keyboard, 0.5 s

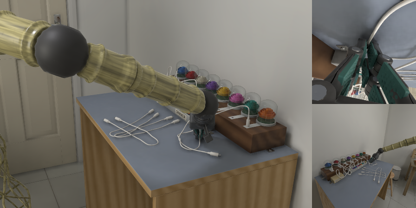R 166 561 1216, 6 71 70, -100 0 9, 5. Base. Camera 591, 1 35 94, 100 -1 0

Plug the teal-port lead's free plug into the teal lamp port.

> d8 r3 s13 e5 z31
